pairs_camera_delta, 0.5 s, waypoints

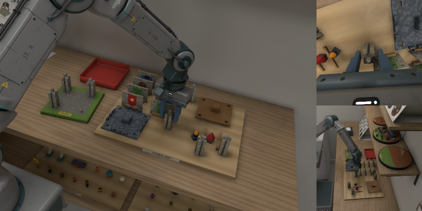R 37 34 948, -9 77 63, -87 -36 32, 38. Camera 685, 9 -77 -63

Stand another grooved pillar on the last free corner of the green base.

position x=-1 y=-8 z=-6 grip=-38
